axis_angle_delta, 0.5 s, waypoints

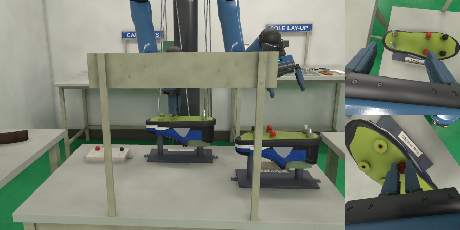R 491 2 969, 0 0 -100, -84 54 0, 14. L 639 408 1085, 61 21 -77, 6 -97 -21, 94. Base. Camera 1803 151 1304, -96 -12 -26, -12 99 -2

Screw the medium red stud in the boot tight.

right position: 0.0 0.0 0.0; rotation: 0.00 -0.01 -1.00 62.2; gripper: 0.8
left position: 0.0 0.0 0.0
base: 0.0 0.0 0.0
